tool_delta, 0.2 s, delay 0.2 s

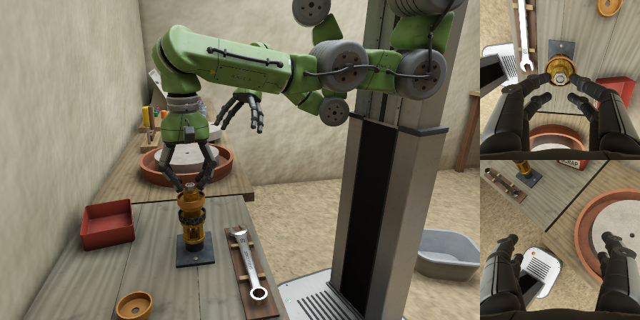R -9 241 937, -29 82 -49, -78 9 61, 126, tips 18 -74 147, 18 74 147, -18 74 147, -18 -74 147. L -109 266 575, 0 100 0, -97 0 -24, 27, tips 18 22 147, 18 -21 147, -18 -21 147, -18 21 147. Base. Camera 425, 0 36 93, 100 1 0

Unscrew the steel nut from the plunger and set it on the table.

R500500500500500500500 L507487500500500605501t500501500i500500500m500500500r500500500 B500500500
